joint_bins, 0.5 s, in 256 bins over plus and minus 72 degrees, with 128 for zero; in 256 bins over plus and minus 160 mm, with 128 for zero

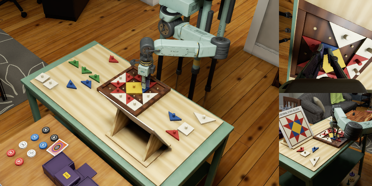R joints -86 98 79 131 77 93 23, 561 115 877, 0 0 -100, 94 35 0, 10. Torso joints 619. Base. Camera 1541 946 2038, -54 -48 -69, -68 73 3

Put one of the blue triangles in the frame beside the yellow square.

128 128 127 128 128 128 128 52 128 128 128 128
